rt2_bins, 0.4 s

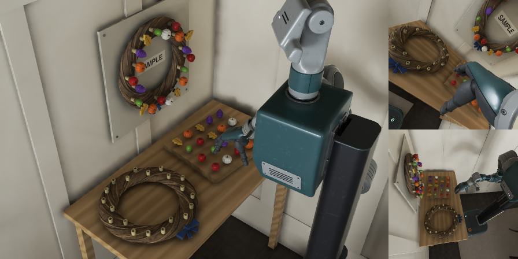R 320 -180 227, 0 0 -100, 100 0 0, 96, tips 15 -12 123, 21 106 124, 4 103 126, -13 106 122, -28 104 102. Base. Camera -247 903 1317, 43 -65 -62, -83 -56 0

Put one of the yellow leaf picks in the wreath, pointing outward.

0 128 128 128 128 128 128 65 128 128 128 125 128 128 130 87 89 130 79 86 133 77 97 128 128 128
